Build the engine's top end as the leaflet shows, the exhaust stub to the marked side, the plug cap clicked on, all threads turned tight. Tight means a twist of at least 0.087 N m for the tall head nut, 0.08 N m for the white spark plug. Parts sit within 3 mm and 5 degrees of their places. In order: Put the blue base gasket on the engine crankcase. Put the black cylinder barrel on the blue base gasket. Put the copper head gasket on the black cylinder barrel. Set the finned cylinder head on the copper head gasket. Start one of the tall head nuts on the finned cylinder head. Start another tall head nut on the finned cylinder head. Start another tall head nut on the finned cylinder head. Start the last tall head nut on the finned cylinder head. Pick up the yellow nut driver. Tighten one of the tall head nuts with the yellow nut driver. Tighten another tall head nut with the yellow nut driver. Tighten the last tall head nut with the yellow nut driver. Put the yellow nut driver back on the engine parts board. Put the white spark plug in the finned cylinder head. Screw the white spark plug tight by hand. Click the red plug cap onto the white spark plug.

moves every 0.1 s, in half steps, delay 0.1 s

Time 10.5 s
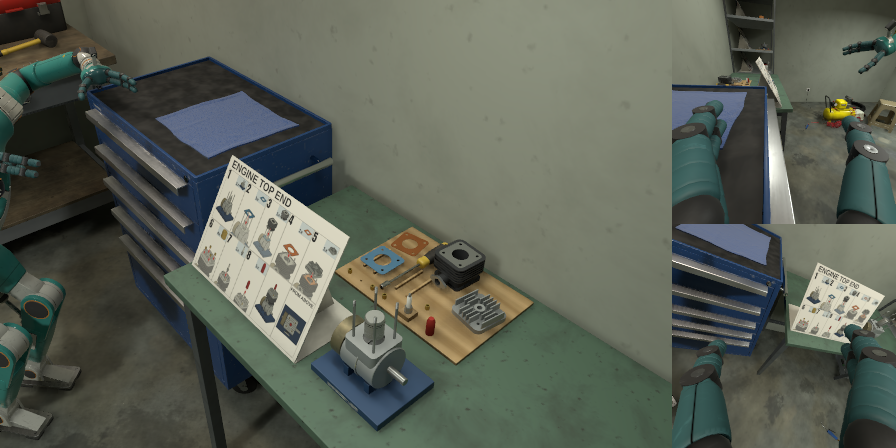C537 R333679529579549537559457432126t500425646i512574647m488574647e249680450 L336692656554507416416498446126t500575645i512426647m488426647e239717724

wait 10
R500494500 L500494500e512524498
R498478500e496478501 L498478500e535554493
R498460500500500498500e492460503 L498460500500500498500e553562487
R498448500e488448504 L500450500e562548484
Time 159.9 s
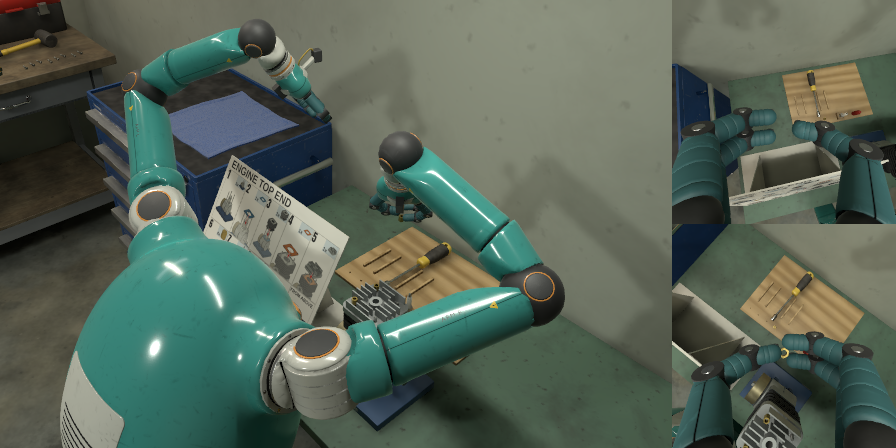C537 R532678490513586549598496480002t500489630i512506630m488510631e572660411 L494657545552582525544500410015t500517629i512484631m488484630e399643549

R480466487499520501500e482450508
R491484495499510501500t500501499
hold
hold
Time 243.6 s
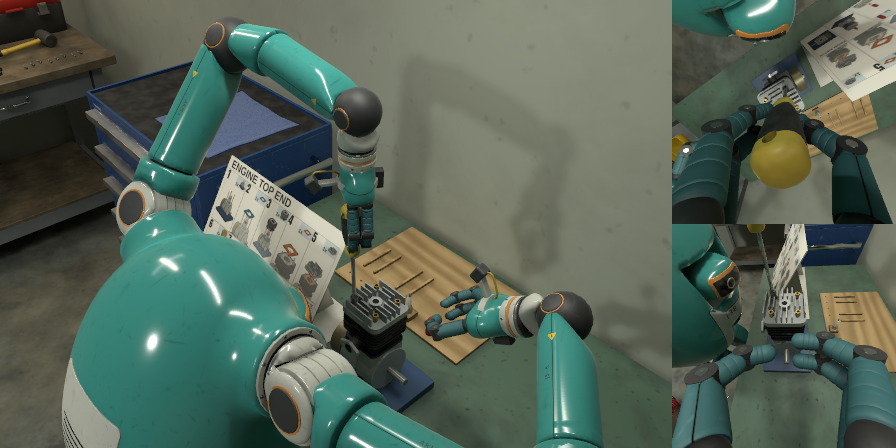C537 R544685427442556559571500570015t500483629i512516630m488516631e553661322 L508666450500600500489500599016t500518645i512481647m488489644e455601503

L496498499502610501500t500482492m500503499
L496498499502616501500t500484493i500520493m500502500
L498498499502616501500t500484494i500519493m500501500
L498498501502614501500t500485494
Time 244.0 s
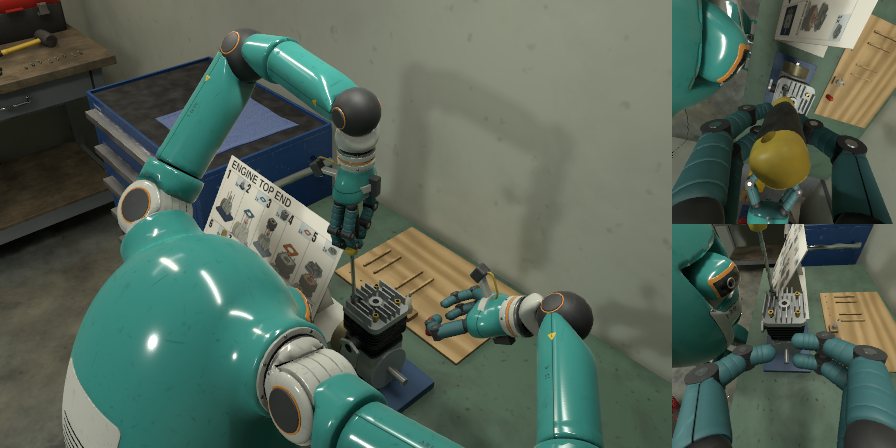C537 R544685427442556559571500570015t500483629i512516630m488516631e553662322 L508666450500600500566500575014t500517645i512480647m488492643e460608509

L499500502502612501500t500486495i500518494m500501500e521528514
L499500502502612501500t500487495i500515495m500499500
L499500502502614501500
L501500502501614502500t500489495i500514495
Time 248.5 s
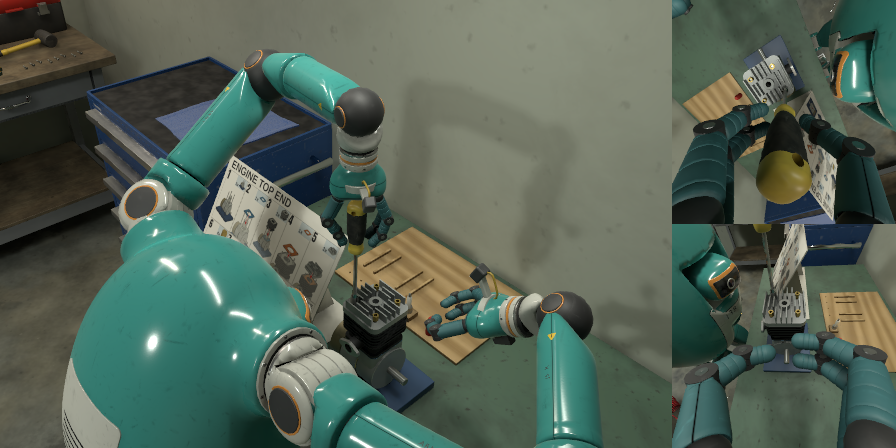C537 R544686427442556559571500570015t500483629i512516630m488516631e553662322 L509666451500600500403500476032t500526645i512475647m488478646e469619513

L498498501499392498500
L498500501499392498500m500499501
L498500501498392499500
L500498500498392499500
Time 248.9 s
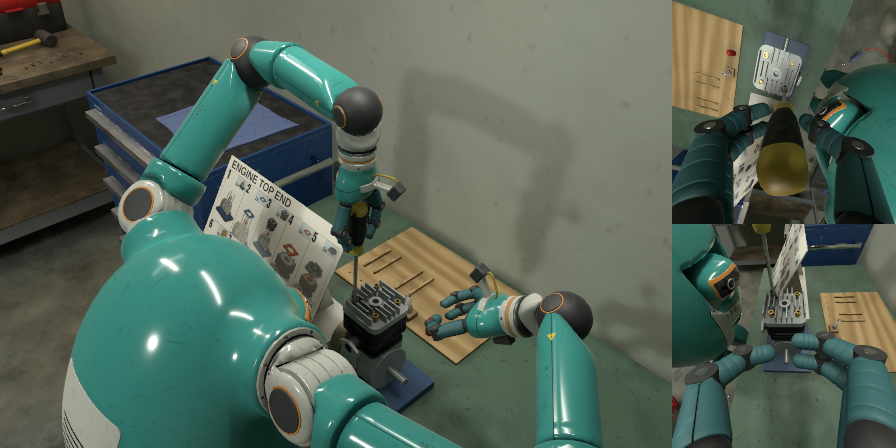C537 R544685427442556559571500570015t500483629i512516630m488516631e553662322 L508666451500600500449500414032t500526646i512476647m488476647e463612511

L500498500498390499500e471464479
L498500499498390499500
L496500499501392498500e486484490
L498500499500392500500e497496497
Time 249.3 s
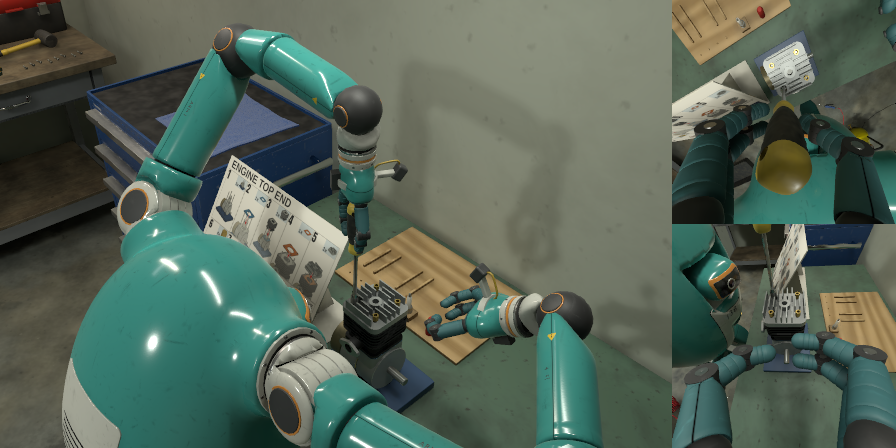C537 R544685427442556559571500570015t500483629i512516630m488516631e553662322 L508666451500600500528500404032t500525646i512476647m488476647e458605507

L500500500498392499500e500500500
L500498500498390499500e499500502
L499500498498390499500e502502501
L499500498498392499500e499498498
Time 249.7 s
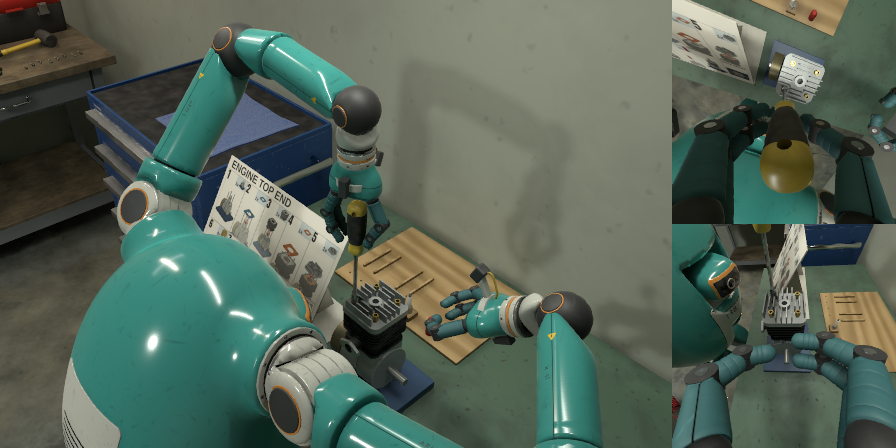C537 R544685427442556559571500570015t500483629i512516630m488516631e553662322 L508666451500600500588500453032t500525646i512476647m488476647e457605507

L499502498500392500500e500500500
L501498498500390500500t500495500i500504500m500505500e502500499
L501500498498390499500t500494500i500505500m500506500e504502499
L501500498498392499500t500494500i500505500m500506500e499498498
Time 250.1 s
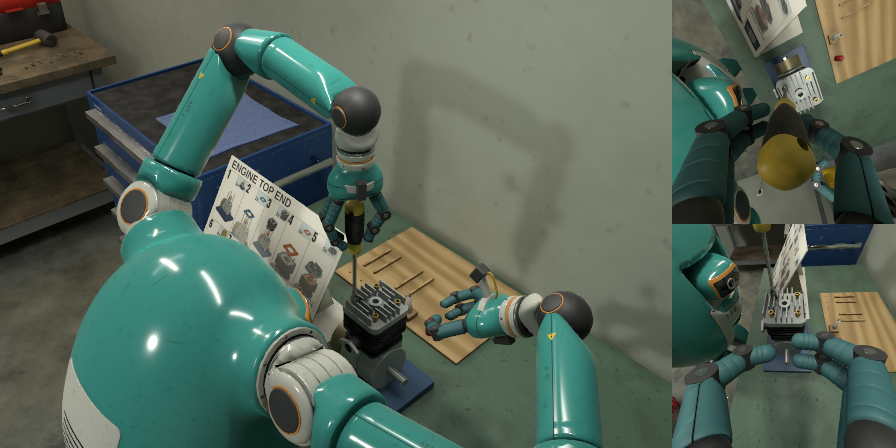C537 R544685427442556559571500570015t500483629i512516630m488516631e553662322 L508666450500600500595500531028t500523646i512478647m488478647e458605507

L500500500498392499500t500494500i500505500m500506500e499498498
L502500499500398500500t500499500i500500499m500506500e504502501
L502500501500436500500t500500499i500500499m500506499
L500502500500476500500m500506500
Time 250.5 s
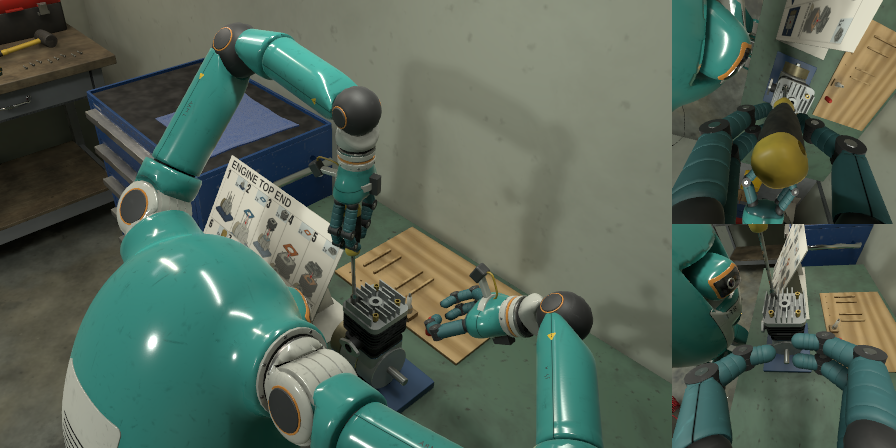C537 R544685427442556559571500570015t500483629i512516630m488516631e553662322 L508666450500600500549500587021t500520647i512479647m488486647e458604506

Lm500506500
L498500499500502500500m500505500
Lm500501499
L500500500t500491497i500505498m500505497
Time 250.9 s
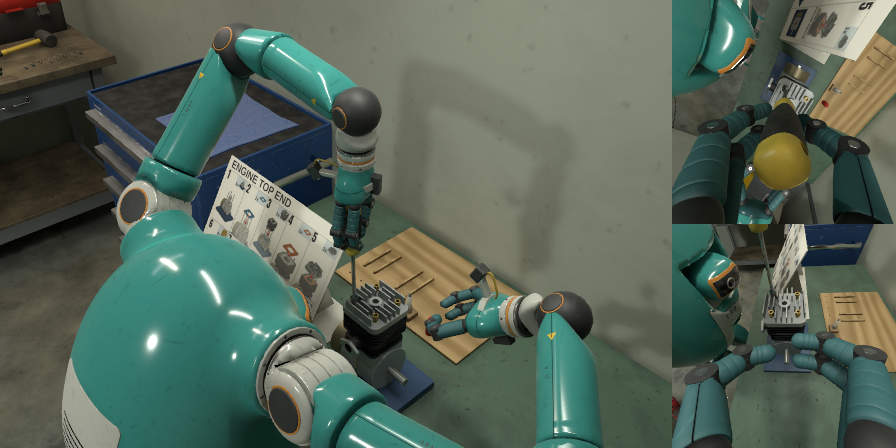C537 R544685427442556559571500570015t500483629i512516630m488516631e553661322 L508666450500600500545500589019t500521646i512479646m488490647e458604506

Lt500483494i500511497m500511495
Lt500478491i500515495m500515493
L500498500500506500500t500483493i500513496m500513494
L500498500500538500500t500485494m500512495
L498498499500574500500
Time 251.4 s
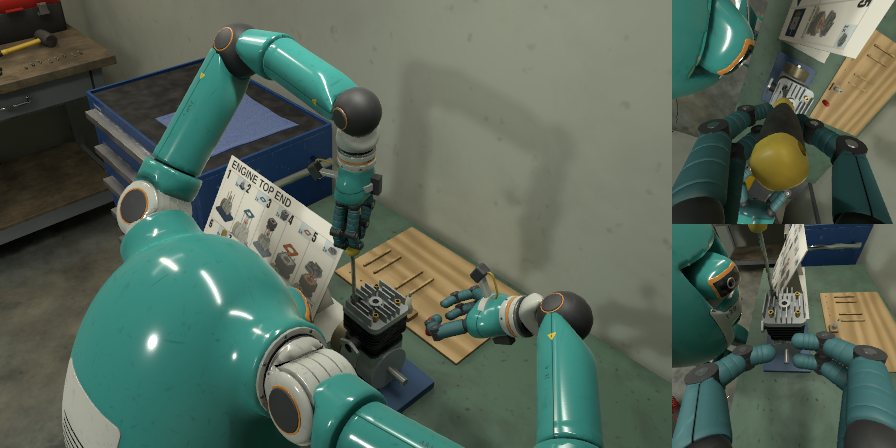C537 R544685427442556559571500570015t500483629i512516630m488516631e553661322 L508666450500600500547500588015t500518645i512480646m488492646e458605506

L498498501502592501500
L499500502502594501500t500484493
L499500502502594501500t500481492i500515495m500514494
L499500502502594501500t500479491i500517494m500516493
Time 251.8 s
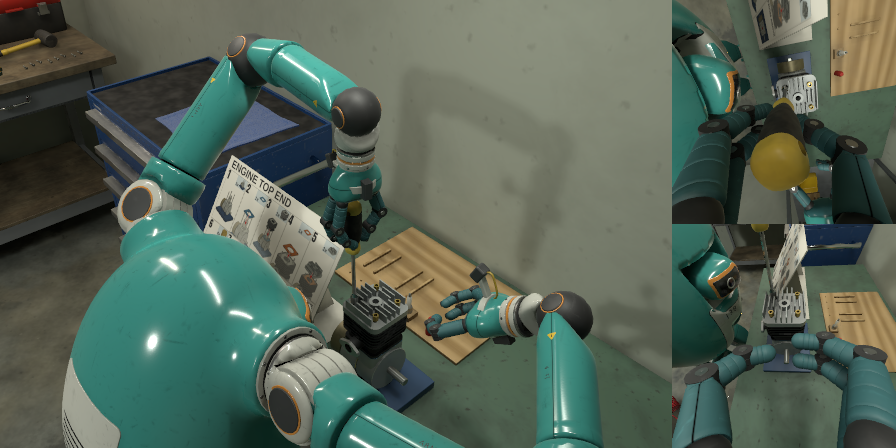C537 R544685427442556559571500570015t500483629i512516630m488516631e553661322 L508666450500600500593500537015t500518645i512480646m488492646e463611510

L500500500502594501500t500478489i500518493m500516492
L500500500501596502500
L501500502501596502500t500479490
L501500502500592500500
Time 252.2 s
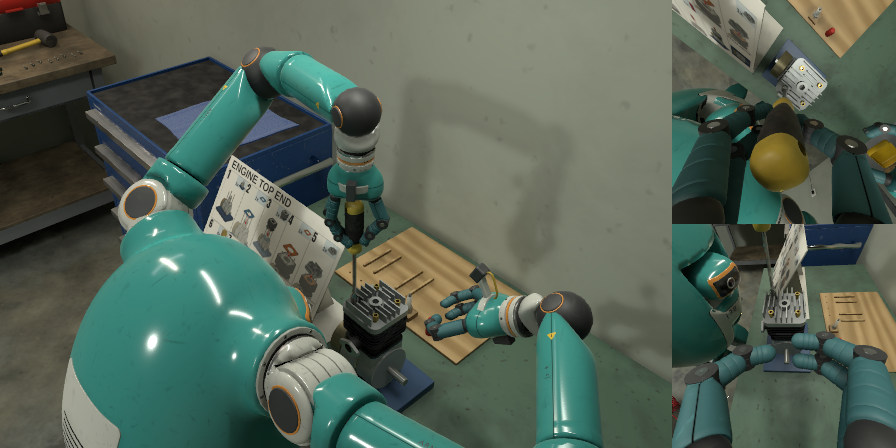C537 R544685427442556559571500570015t500483629i512516630m488516631e553661322 L508666450500600500597500477014t500518645i512481646m488492646e468618513

L500500500500582500500
L500500500502574501500
L502500501502568501500t500481492i500516495m500514494e504506501
L502500501500566500500t500486494i500513496m500511496e496496501
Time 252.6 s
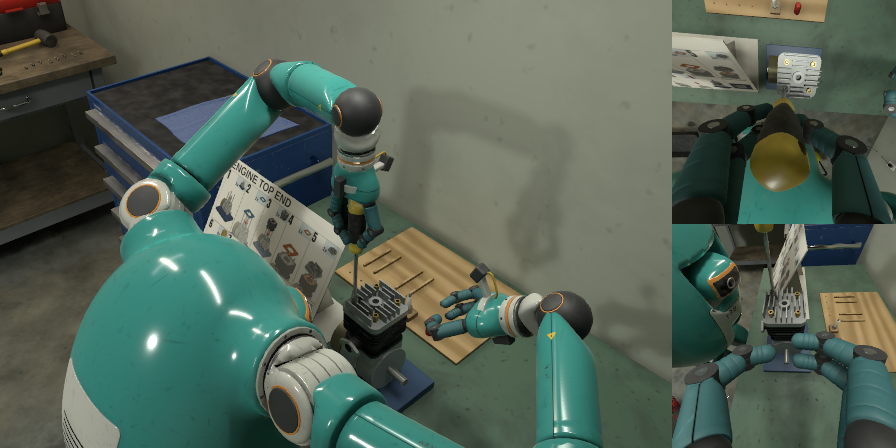C537 R544685427442556559571500570015t500483629i512516630m488516631e553661322 L508666451500600500561500420014t500518645i512481646m488492646e473624515

L500500500500566500500
L500500500500568500500t500485494m500511495e499496498
L502500501500568500500
L502500501500568500500e503508503
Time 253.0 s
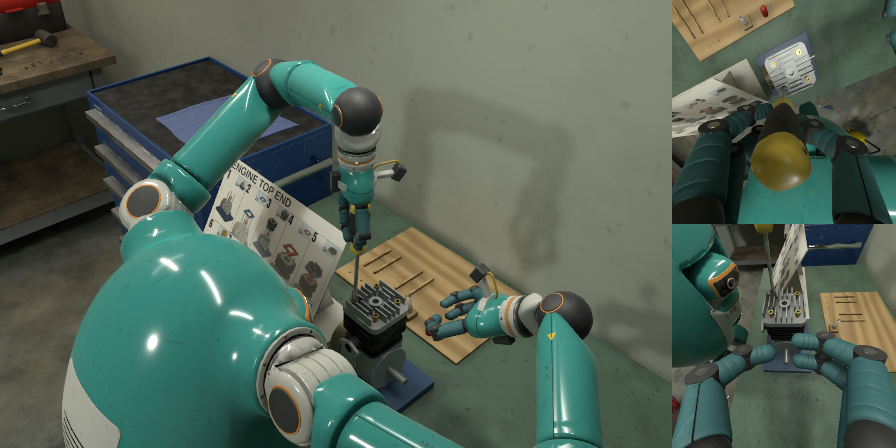C537 R544685427442556559571500570015t500483629i512516630m488516631e553662322 L508666451500600500515500401015t500518645i512480646m488492646e472624515

L502500501501568502500e500500500
L500500500501566502500
L501500498500566500500t500484493i500514495e499496498
L502500499500568500500t500485494i500513496e496494499
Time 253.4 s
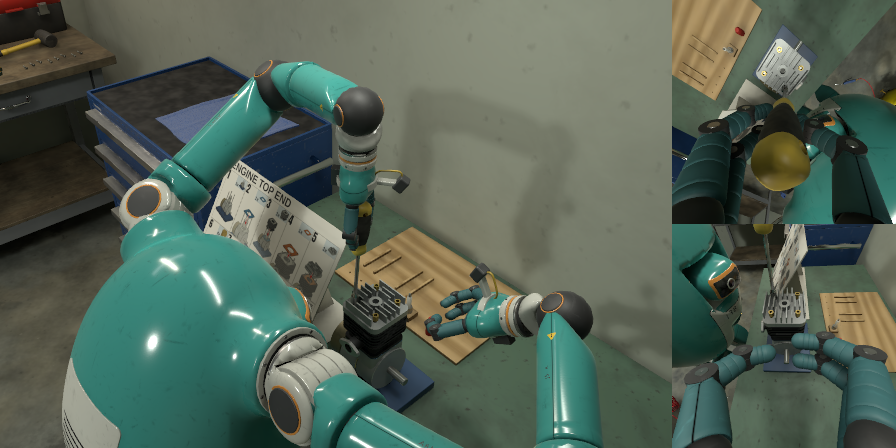C537 R544685427442556559571500570015t500483629i512516630m488516631e553662322 L508666451500600500466500406015t500518645i512481646m488492646e473624514

L500500500500568500500
L501500498500568500500m500510496e500500500
L501500498500566500500
L501500498502566501500e499496498
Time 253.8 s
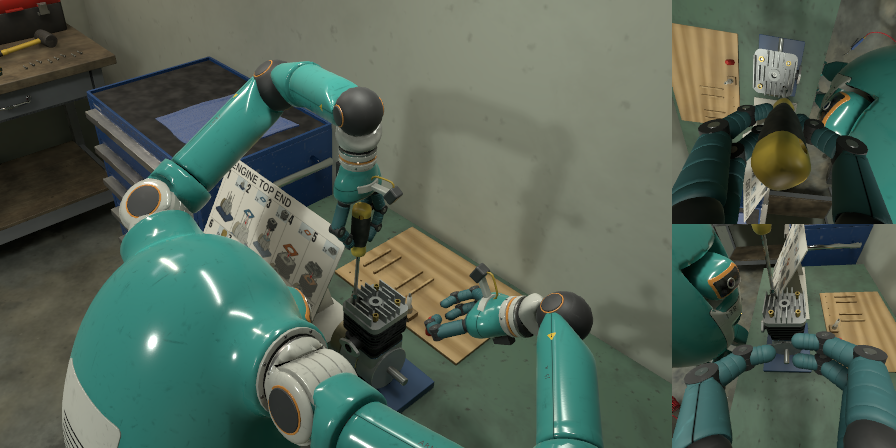C537 R544685427442556559571500570015t500483629i512516630m488516631e553662322 L509666451500600500425500434015t500518645i512480646m488492646e473624514

L500500500501568502500e496494499
L500500500499568502500t500484493i500514495m500511495
L501500498500566500500t500485494i500513496e502504501
L501500498500566500500m500510496e499496498
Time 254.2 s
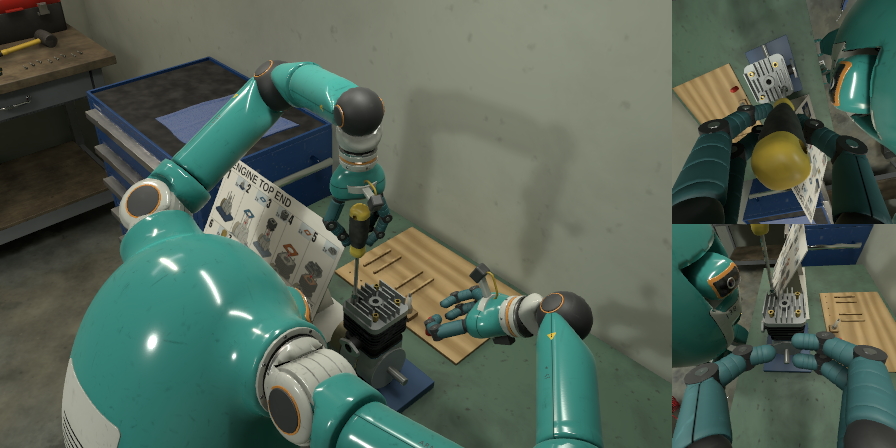C537 R544685427442556559571500570015t500483629i512516630m488516631e553661322 L509666451500600500404500471015t500518645i512481646m488492646e473625514

L501500498502568501500
L501500498502568501500t500484493i500514495m500511495e499496498
L501500498499568502500t500485494m500510496
L500500500499566502500t500482493i500515495m500512495e505510504
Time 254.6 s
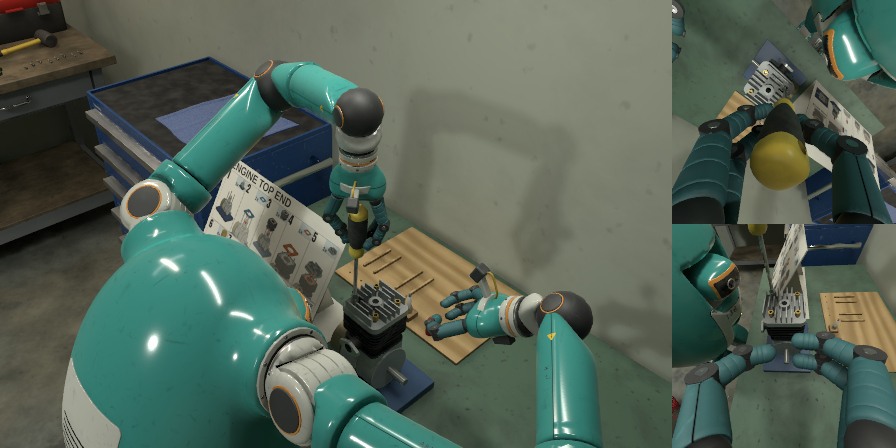C537 R544685427442556559571500570015t500483629i512516630m488516631e553662322 L509666450500600500402500521015t500518645i512481646m488492646e473624514

L501500498500566500500t500485494i500513496m500510496
L499500498502568501500t500482493i500515495m500512495
L499502498502568501500t500485494i500513496m500510496
L499500498501562502500t500482493i500515495m500512495
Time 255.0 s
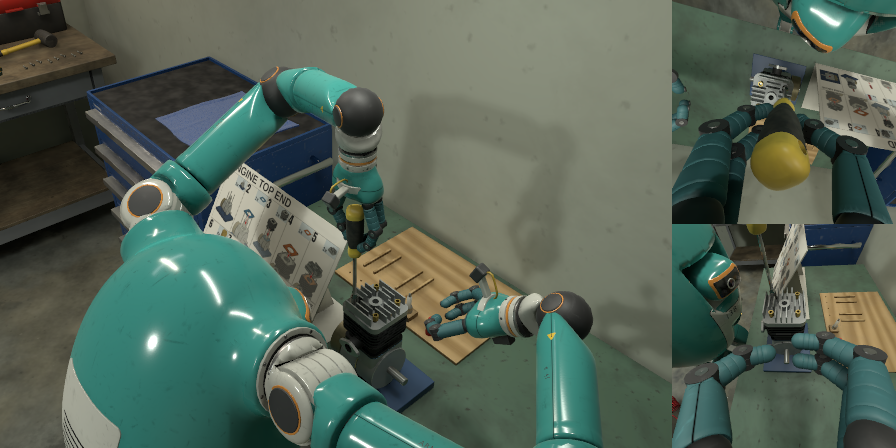C537 R544686427442556559571500570015t500483629i512516630m488516631e553662322 L508666450500600500428500570015t500518645i512481646m488492646e475628514

L500500500499538502500t500480491i500516494m500513494
L500502500500514500500t500478490i500518493m500515493
hold
L499500498t500480491i500516494m500513494
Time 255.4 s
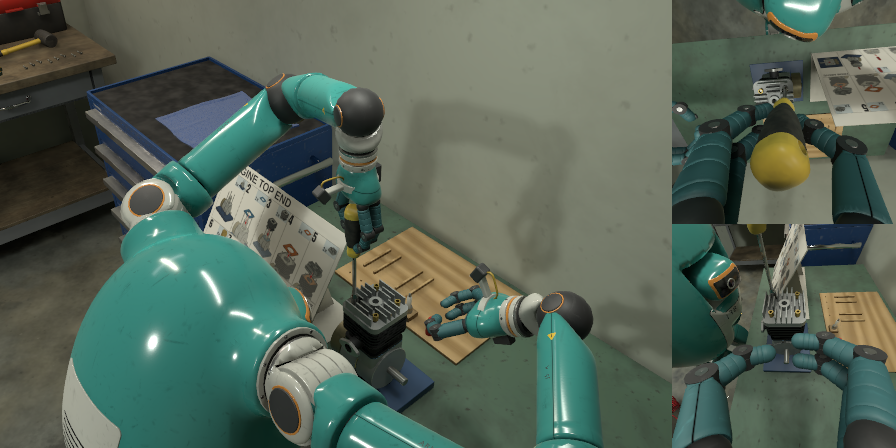C537 R544685427442556559571500570015t500483629i512516630m488516631e553662322 L509666450500600500446500584014t500518645i512481646m488492646e478631514

Lt500484493i500513495m500510495
Lt500494498i500505499m500504499
Lt500501500i500499500m500499500
Lt500502500i500498500m500498500
L500500500500492500500t500502500i500497500m500497500
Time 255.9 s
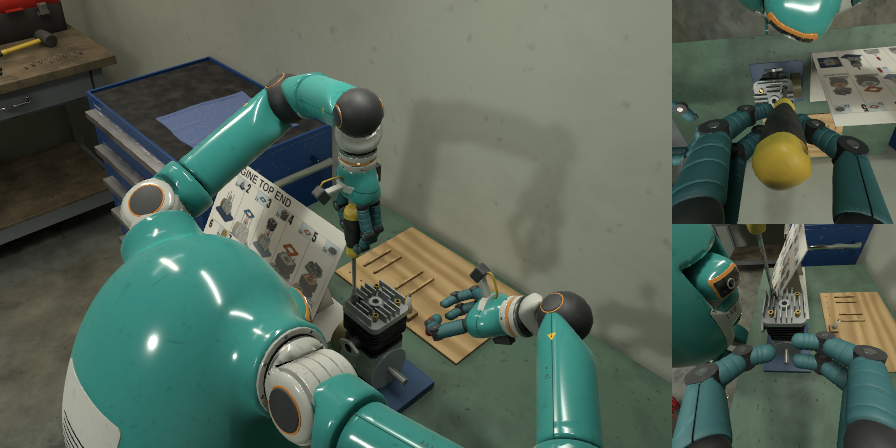C537 R544685427442556559571500570015t500483629i512516630m488516631e553662322 L508666450500600500446500584018t500520645i512480646m488491646e478631514

L500500500500456500500t500503500i500496500m500496500e487480500
L502500501498420499500t500506500i500495500m500484500
L502500501499402498500t500506500i500498500m500486500
L501500502499398498500t500503500m500490500e475466499
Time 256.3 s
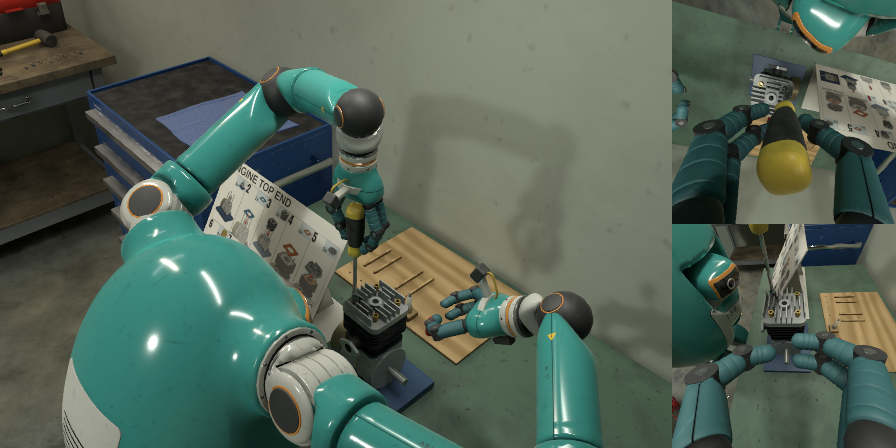C537 R544685427442556559571500570015t500483629i512516630m488516631e553662322 L509666450500600500424500564026t500524646i512476646m488486646e476628514

L499498502498398499500t500499500
L499498502498398499500e473462494
L501500502498398499500
L499498502499400498500
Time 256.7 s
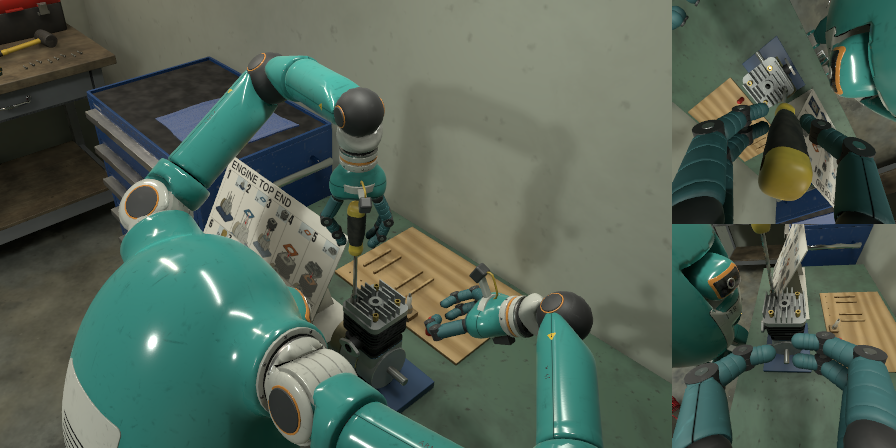C537 R544686427442556559571500570015t500483629i512516630m488516631e553662322 L509666450500600500401500485033t500526646i512475646m488476646e470620513

L498500501498400499500e474466490
L499500502498398499500t500496500i500503500m500504500
L499498502498398499500t500495500i500504500
L498498501500400500500t500495500i500504500m500505500e473466484
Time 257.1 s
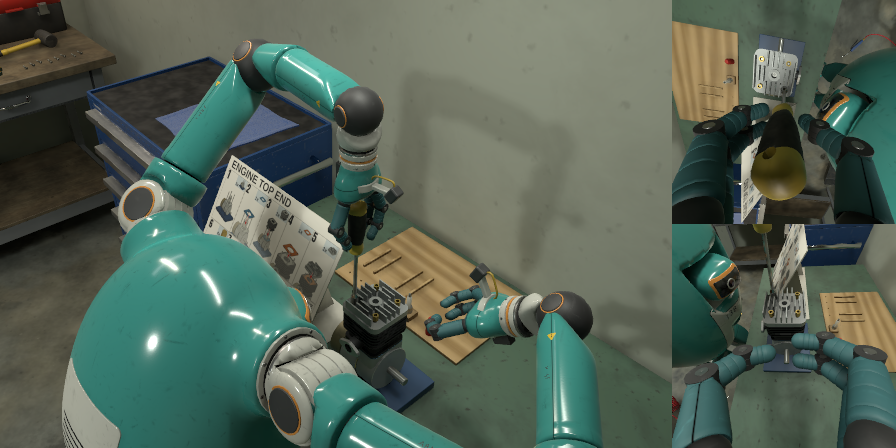C537 R544685427442556559571500570015t500483629i512516630m488516631e553662322 L509666451500600500438500422030t500524646i512477646m488477646e465613512

L498500501501400498500t500495500i500504500m500505500
L498500499499406498500t500495500i500504500m500505500
L498500499498440499500t500499500i500501500m500505500
Lt500495498i500503499m500503499
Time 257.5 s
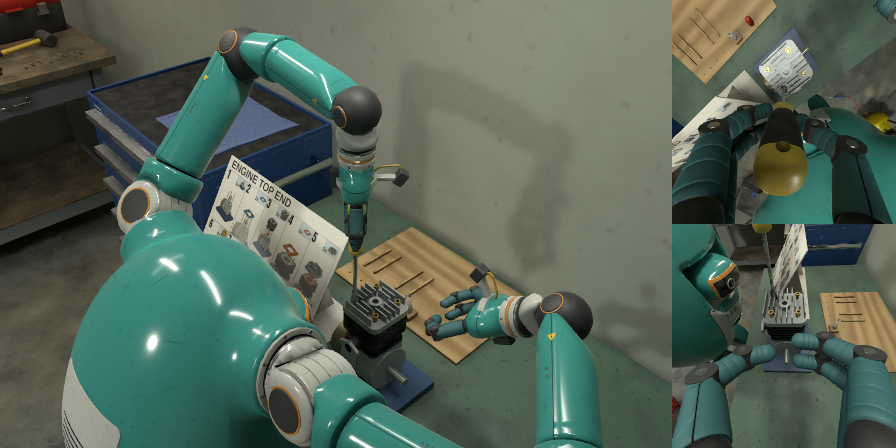C537 R544685427442556559571500570015t500483629i512516630m488516631e553662322 L508666451500600500502500400021t500519646i512480646m488482647e459607508

Lt500486494i500509497m500509496
Lt500478489i500515494m500515493
Lt500477489i500517494m500517493
hold
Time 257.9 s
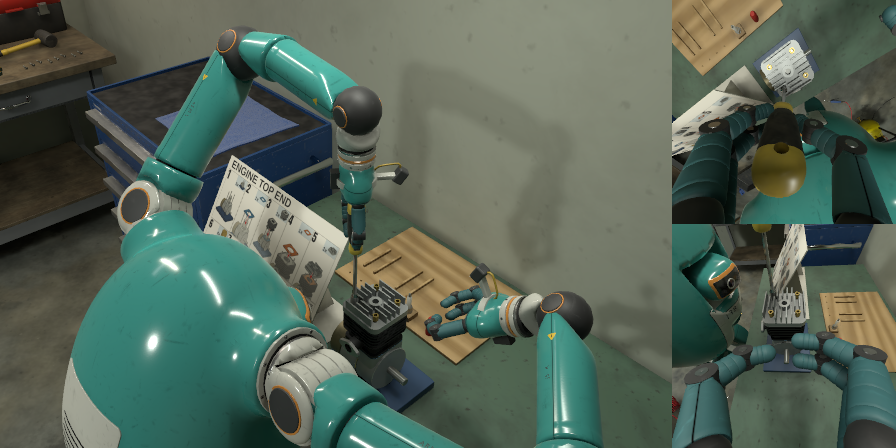C537 R544685427442556559571500570015t500483629i512516630m488516631e553662322 L508666451500600500506500400018t500517645i512481646m488483646e459606508

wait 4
L500496500
hold
L500498500
hold
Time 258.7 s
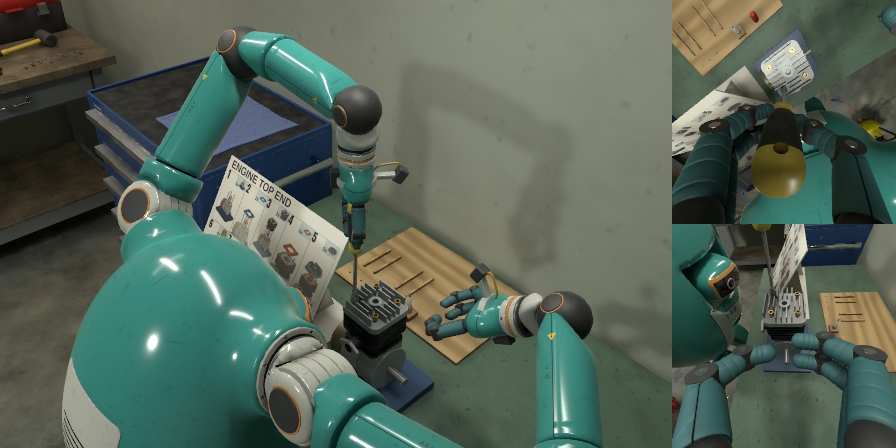C537 R544685427442556559571500570015t500483629i512516630m488516631e553662322 L508666451500600500506500400018t500517645i512482646m488483646e459606508

L500500500500506500500
L500500500500530500500e504504501
L502500501502556501500
L502500501502568501500
